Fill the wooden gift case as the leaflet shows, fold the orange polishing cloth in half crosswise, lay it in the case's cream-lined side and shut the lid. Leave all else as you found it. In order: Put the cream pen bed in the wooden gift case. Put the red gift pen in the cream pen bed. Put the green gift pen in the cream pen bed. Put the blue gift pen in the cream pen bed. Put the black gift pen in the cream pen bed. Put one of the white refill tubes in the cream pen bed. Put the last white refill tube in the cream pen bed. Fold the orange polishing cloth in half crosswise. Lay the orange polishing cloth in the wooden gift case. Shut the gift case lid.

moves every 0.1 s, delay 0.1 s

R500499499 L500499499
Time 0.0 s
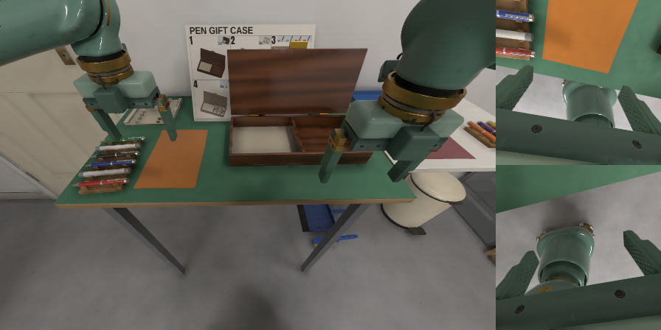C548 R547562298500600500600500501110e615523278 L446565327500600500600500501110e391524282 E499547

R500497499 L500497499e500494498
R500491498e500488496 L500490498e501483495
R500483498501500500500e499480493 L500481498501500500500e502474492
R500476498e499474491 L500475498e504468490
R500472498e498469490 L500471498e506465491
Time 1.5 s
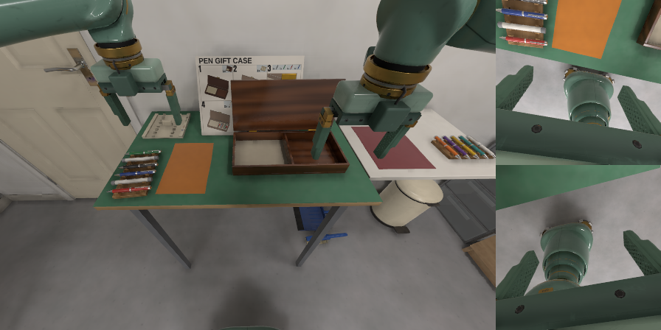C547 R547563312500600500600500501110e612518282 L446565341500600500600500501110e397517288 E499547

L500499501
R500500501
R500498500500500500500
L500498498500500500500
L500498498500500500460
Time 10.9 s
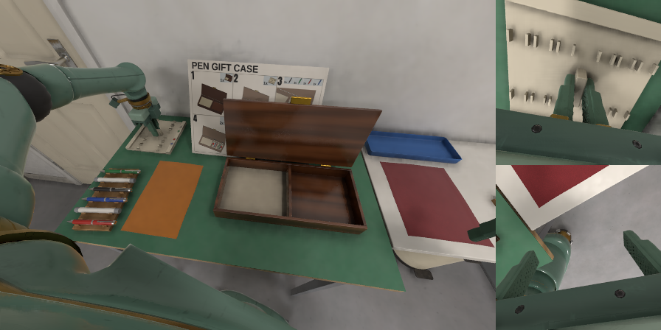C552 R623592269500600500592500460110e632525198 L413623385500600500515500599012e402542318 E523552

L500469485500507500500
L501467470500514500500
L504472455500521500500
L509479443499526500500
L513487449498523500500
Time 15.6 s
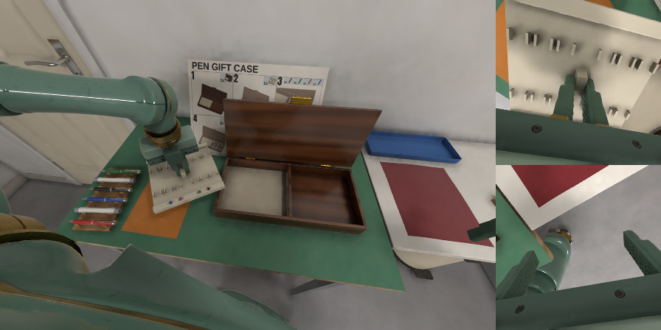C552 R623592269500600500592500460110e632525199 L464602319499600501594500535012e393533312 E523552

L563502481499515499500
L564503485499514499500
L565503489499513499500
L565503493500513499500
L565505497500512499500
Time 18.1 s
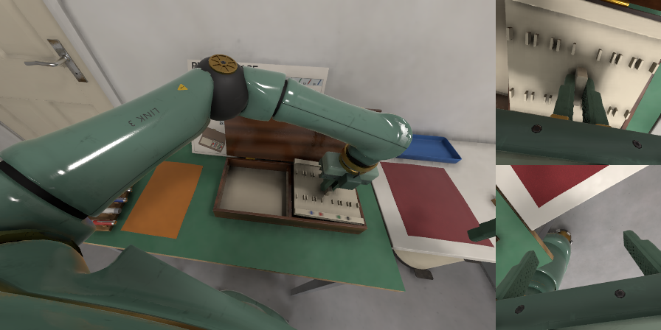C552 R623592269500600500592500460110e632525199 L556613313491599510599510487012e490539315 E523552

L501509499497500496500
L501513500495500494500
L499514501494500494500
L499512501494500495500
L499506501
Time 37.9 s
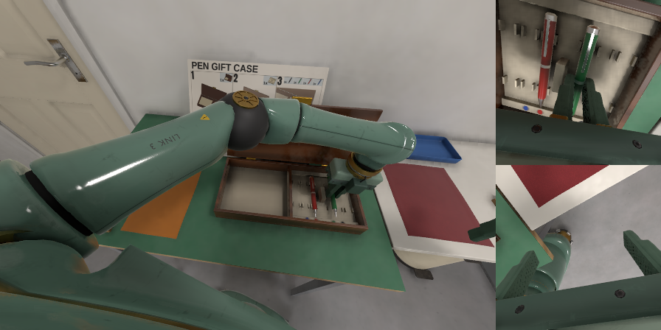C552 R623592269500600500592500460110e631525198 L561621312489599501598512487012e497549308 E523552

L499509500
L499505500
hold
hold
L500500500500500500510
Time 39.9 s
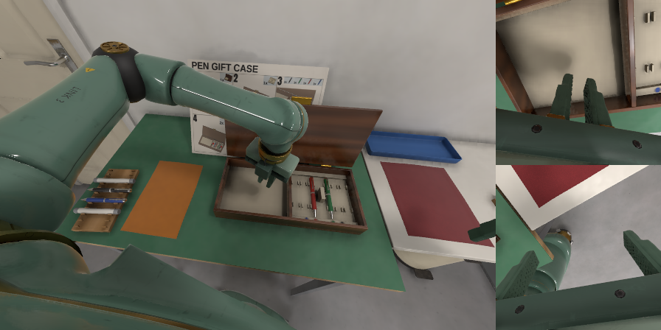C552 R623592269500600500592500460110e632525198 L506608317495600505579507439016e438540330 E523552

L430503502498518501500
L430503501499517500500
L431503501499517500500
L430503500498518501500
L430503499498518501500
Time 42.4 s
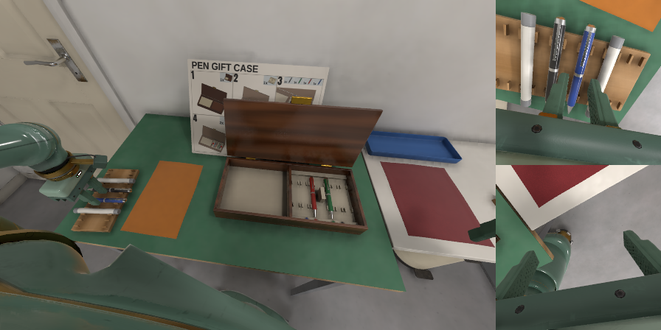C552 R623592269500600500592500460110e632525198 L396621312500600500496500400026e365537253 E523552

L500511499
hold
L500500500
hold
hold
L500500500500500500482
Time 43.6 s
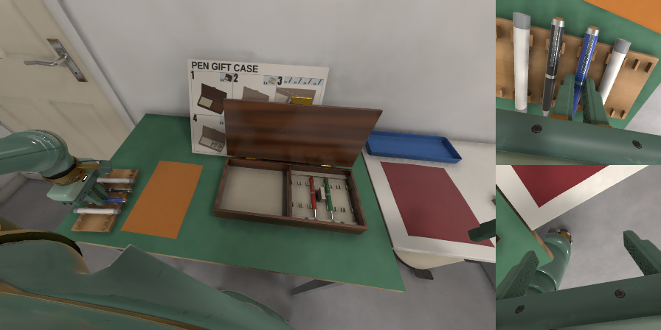C552 R623592269500600500592500460110e632525198 L396621312500600500497500400012e365537252 E523552

L527471504500493500500e500494510
L544478506499488500500e501496528
L557489507498483500500e504501546
L564495507499481500500e509506557
L567497505499481499500
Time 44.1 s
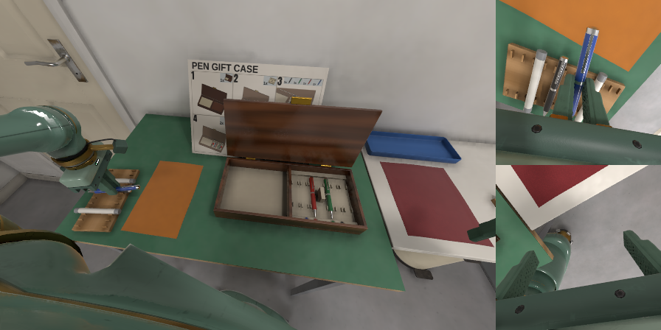C552 R623592269500600500592500460110e632525199 L417611314500600499518499402012e367536270 E523552

L567497503499480498500
L567497501499480498500
L567496501499480499500
L567496500499480499500e545509561
L567496499499480498500
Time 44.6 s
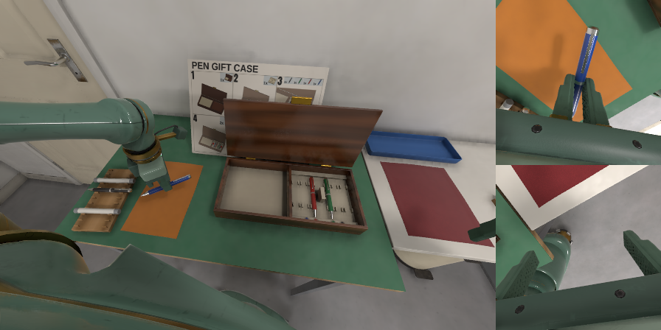C552 R623592269500600500592500460110e632525199 L453609315501600497553496415012e385543304 E523552

L567496498500481498500
L567497497500481498500
L567498497499480498500
L567498497499480498500
L567499496500480497500
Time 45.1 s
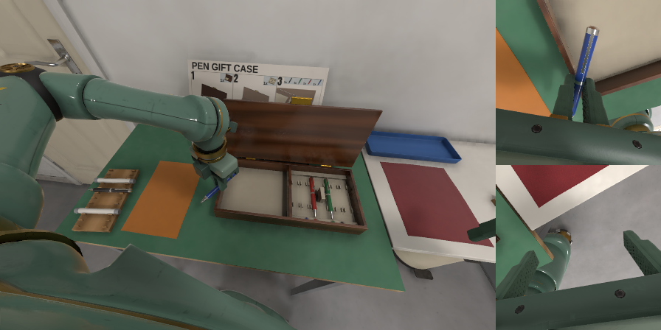C552 R623593269500600500592500460110e632525199 L490608313504600496580495440012e420544326 E523552

L566500496500481497500
L566500497500481497500
L566501497500481498500
L565502497500481498500
L556503498501484498500
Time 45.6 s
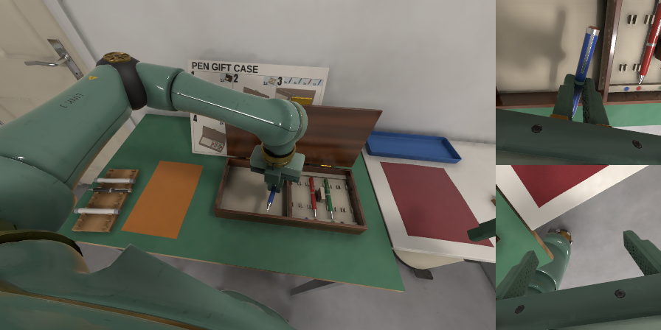C552 R623593269500600500592500460110e632525199 L526609310507600497596493471012e455543329 E523552

L542502499501488497500
L526501501501492498500
L511500502
L502500502500499499500
hold
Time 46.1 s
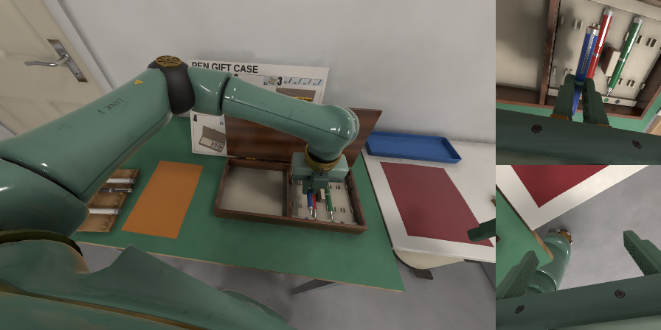C552 R623593269500600500592500460110e631525199 L542610310509600499599491487012e467544326 E523552

hold
hold
L500506507
L501514513
L502518512
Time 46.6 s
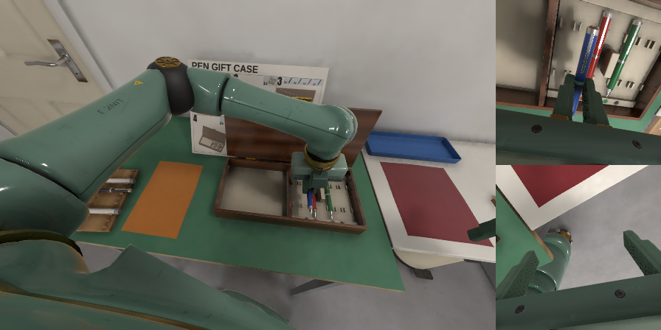C552 R623593269500600500592500460110e632525199 L542612312509600498599491487012e466546326 E523552

L502518508
L501517503
L501515501
L501513500
L501510499
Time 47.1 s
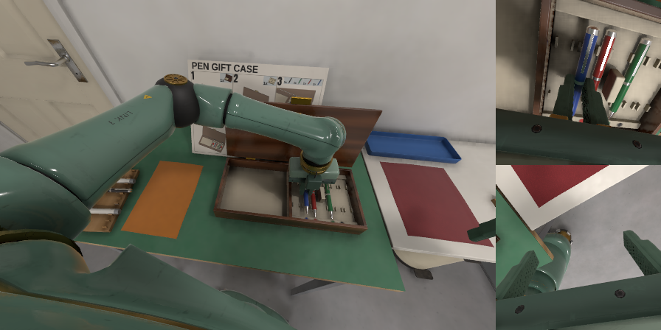C552 R623593269500600500592500460110e632525199 L543621315509600499599491487012e468552325 E523552

L500505499
hold
hold
hold
hold
L499499500500500500510
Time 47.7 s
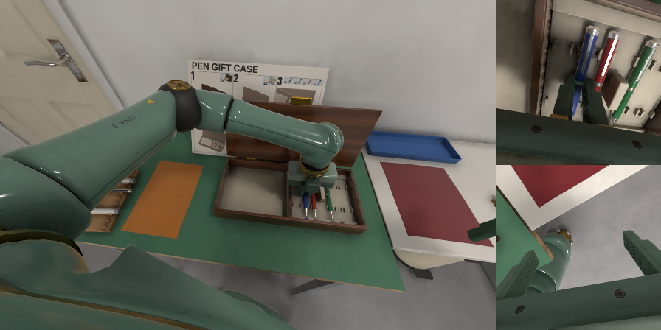C552 R623593269500600500592500460110e631525199 L544623315510600499599490487012e468553325 E523552

L499499500500500500504
hold
L500496500
L499490500
L498478500
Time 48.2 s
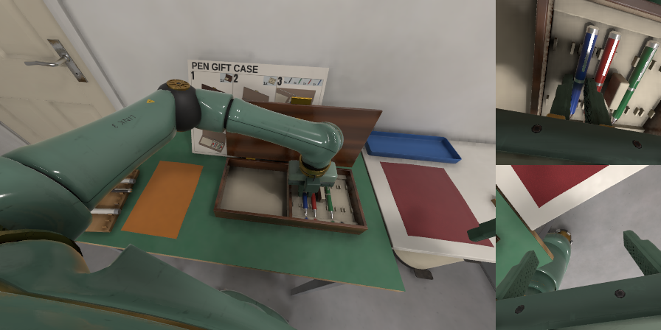C552 R623593269500600500592500460110e631525199 L543622315509600499599490487016e467552325 E523552

L494469499500501500500
L477469500500506500500
L459476501500511501500
L444487502500515502500
L436497501500518502500e441502505
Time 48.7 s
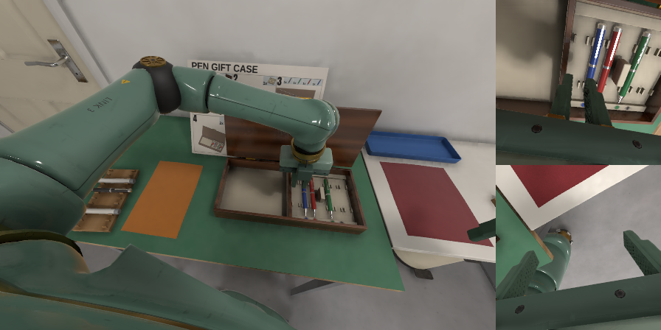C552 R623593269500600500592500460110e631525199 L531608315509600498597491476016e451543330 E523552

L433502501500520502500
L432503501500520502500
L432503501500519502500
L432503500500519503500
L433502501500520503500
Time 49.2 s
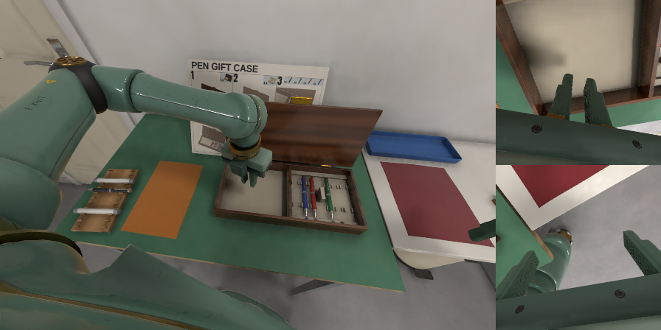C552 R623592269500600500592500460110e632525198 L491609317506600497580493440016e416545325 E523552

L433502501500520502500
L432503501500519502500
L432503501501519502500
L432502501501520502500
L432502501501520502500
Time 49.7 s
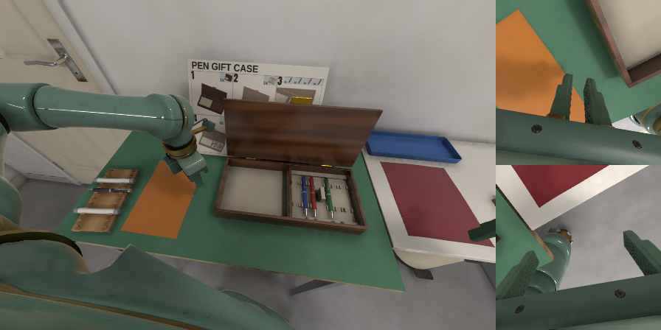C552 R623592269500600500592500460110e632525198 L459610318504600497556495417016e384543302 E523552

L432502501501519502500
L432503501501519502500
L433502501501520502500
L433502501501520502500
L434502502501519501500e489493454
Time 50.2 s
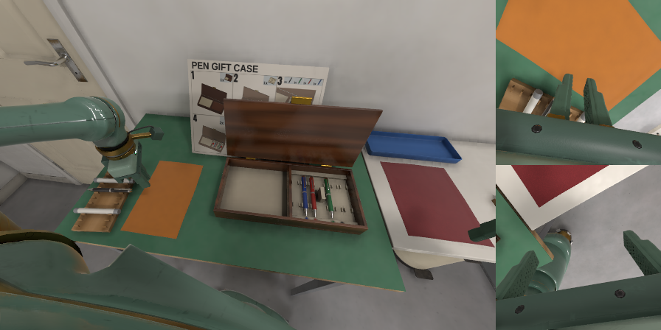C552 R623592269500600500592500460110e632525198 L419611320501600499519499402016e368535272 E523552

L438502501501517501500e493499460
L451501500501514501500
L465501500500510501500
L481500501500505501500
hold
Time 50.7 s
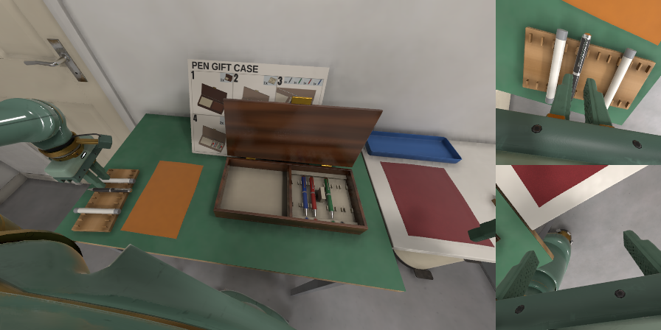C552 R623592269500600500592500460110e632525199 L397612321500600500497500400016e366535258 E523552

hold
L500500500500500500500
hold
hold
L500508499500499500510
L500516499
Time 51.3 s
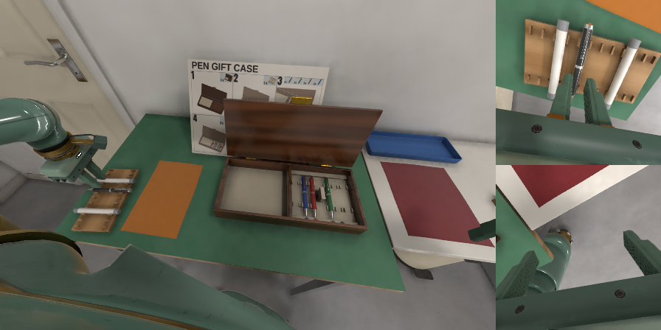C552 R623592269500600500592500460110e632525198 L396612321500600500496500400016e366535259 E523552

L500520499
L500520499
L500517499
L500514500
L500508500
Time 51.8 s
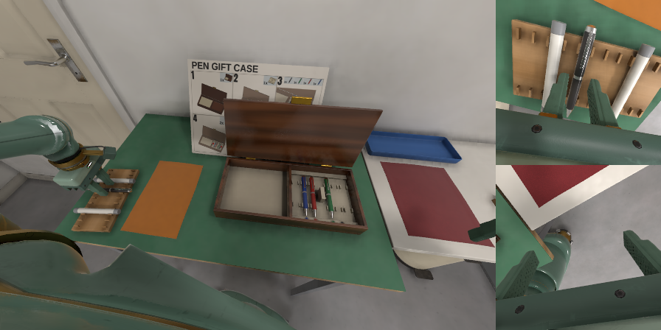C552 R623592269500600500592500460110e632525198 L396623320500600500497500400026e366536263 E523552

hold
hold
hold
hold
L500500499500499500482
hold
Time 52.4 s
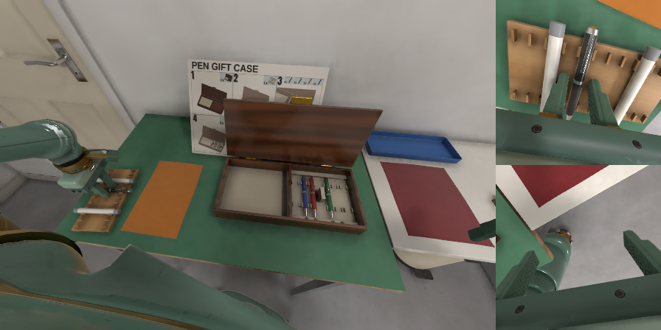C552 R623592269500600500592500460110e632525198 L396624320500600500498500400013e366536263 E523552

hold
L500499500
L500493500e499502495
L500481500500500500496e499502491
L509472500501498500500
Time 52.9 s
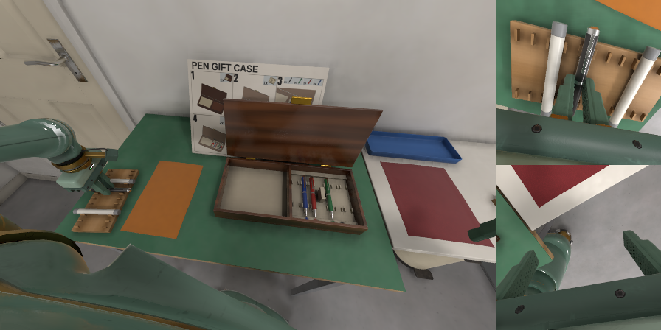C552 R623592269500600500592500460110e632525199 L396620320500600500498500400013e366536261 E523552

L526470499501494500500
L543477499500490500500
L557488499500487500500
L564495499501485500500
L566497498501484500500
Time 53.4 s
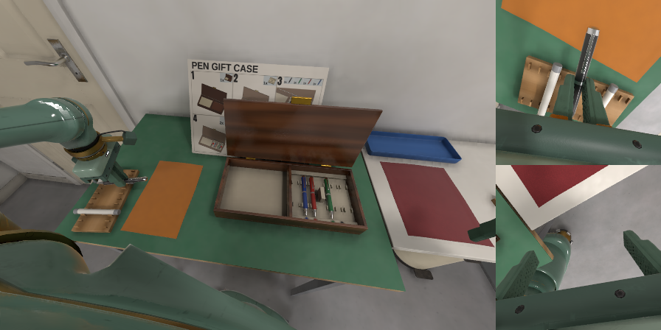C552 R623592269500600500592500460110e632525199 L420610320499600502518502402012e368536272 E523552

L566497498501484500500
L566497498501484499500
L566497497501484499500e536514560
L565497497501484500500
L565496497502484500500
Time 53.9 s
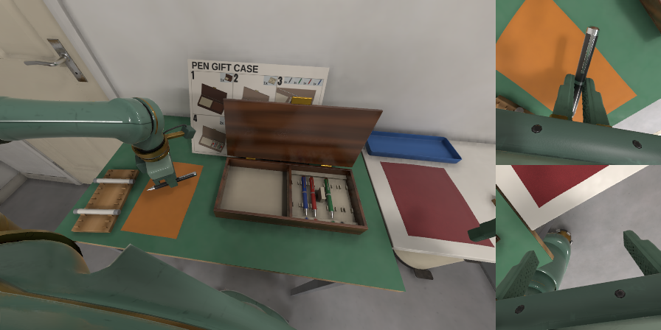C552 R623592269500600500592500460110e632525199 L456609318498600503546504411012e386543305 E523552

L566497496501484500500
L565498496501484499500
L565498496501483499500
L565498495501483499500
L566498495501484500500
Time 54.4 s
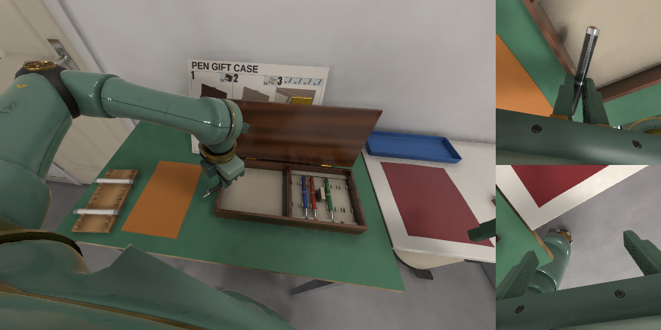C552 R623592269500600500592500460110e632525199 L492608315495600504571506429012e423544327 E523552

L566498496501484500500
L565498496501484499500
L565499496501484499500
L565500496501484499500
L566501495500483499500
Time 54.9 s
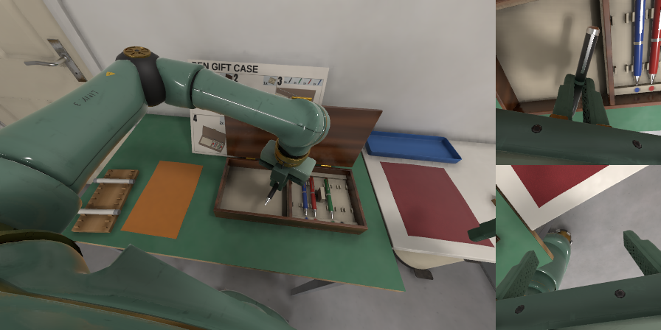C552 R623592269500600500592500460110e632525199 L527608312492600504588509453012e462541328 E523552

L565501496500483499500
L564501497501484500500e560506472
L563502497501484500500
L554503496501486499500
L541502497501490499500
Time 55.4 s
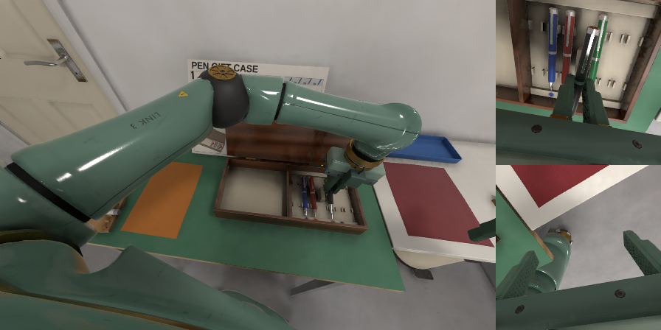C552 R623592269500600500592500460110e631525199 L561609309489599501598511481012e495543311 E523552

L525501500501494498500
L510500501501497498500
L501500502
hold
hold
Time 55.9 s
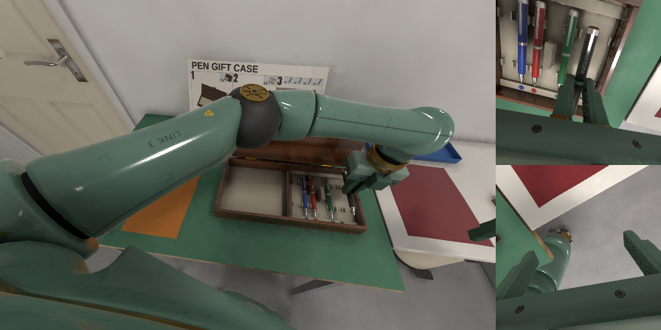C552 R623592269500600500592500460110e632525198 L568609309491600502599509487012e501544305 E523552

hold
L499511505
L499522508
L499524506
L498521502
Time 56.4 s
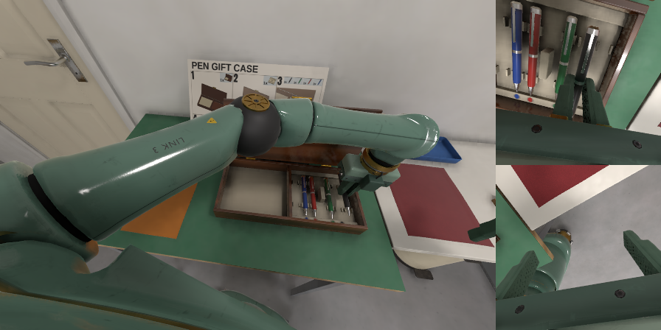C552 R623592269500600500592500460110e631525198 L568616311491600501599509487012e501549303 E523552

L497517500
L498512500500501500500
L499506500
hold
L500500500
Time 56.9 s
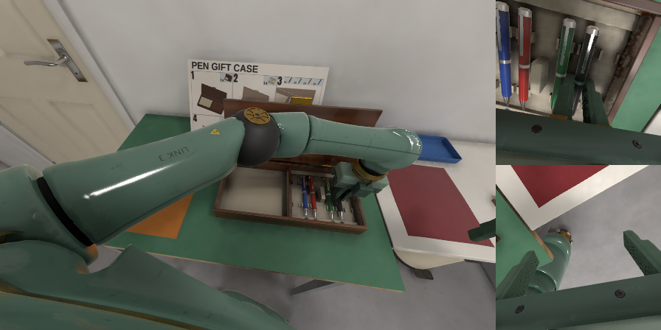C552 R623592269500600500592500460110e631525198 L567622311491600501599509486012e501552303 E523552

hold
hold
L500499499500500500510
L499499499500500500504
L499498500
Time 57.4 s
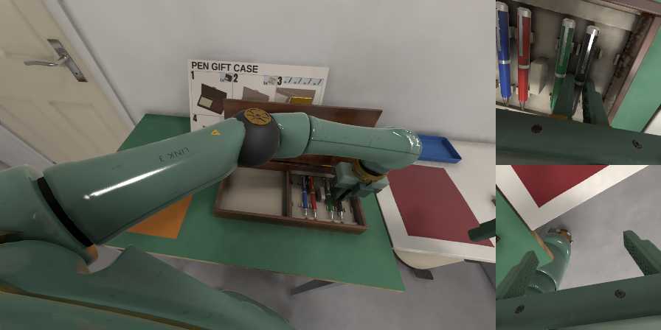C552 R623592269500600500592500460110e631525199 L567622311491600501599509486016e501553303 E523552

L500496500
L501490500
L502478499
L500469500
L483469501500505500500
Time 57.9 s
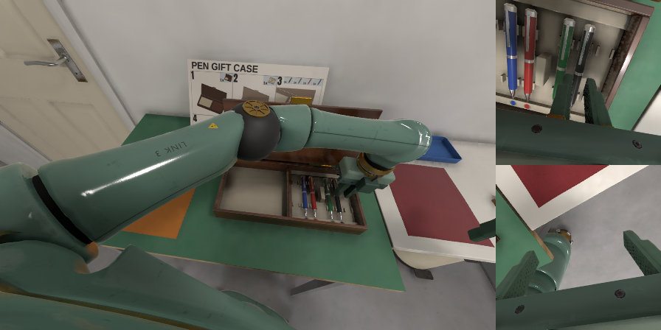C552 R623592269500600500592500460110e631525199 L567614311491600502599509486016e501548304 E523552

L463475503500510500500
L446487506499513499500
L437497506499515499500
L434501506499516500500
L434502505499516501500
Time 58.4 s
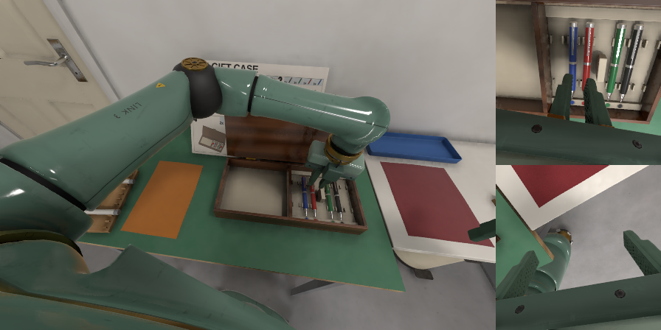C552 R623592269500600500592500460110e632525198 L540607315494600504592507462016e472542325 E523552

L434502505499515501500
L433502506499516501500
L433502506498516501500
L434503505498516501500
L434503505499516500500
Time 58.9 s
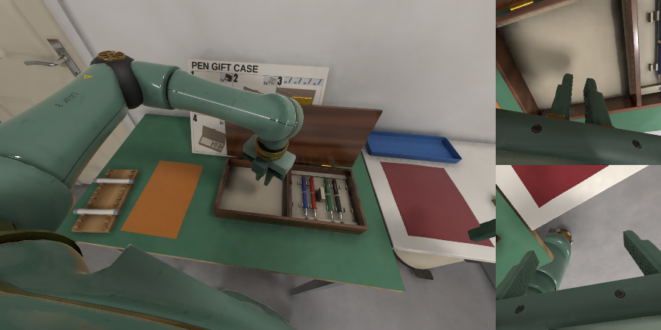C552 R623592269500600500592500460110e632525198 L501608319496600504575506434016e436544330 E523552

L433503505499516500500
L433502505499516501500
L433502505498516501500
L433503505498516501500
L434503505499516501500
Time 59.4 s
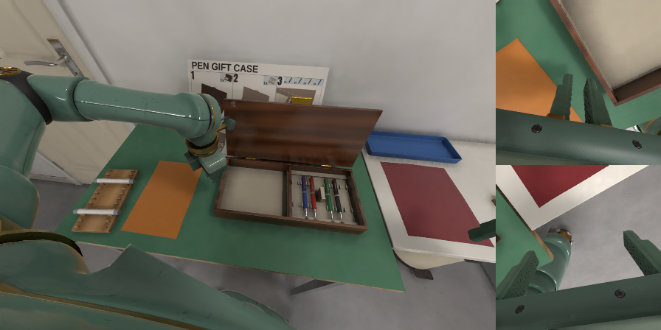C552 R623592269500600500592500460110e632525198 L465609322499600503552504415016e397545315 E523552

L434503505499516501500
L433503505499516501500
L433502505499516500500
L434502504498516500500
L435502505499516501500
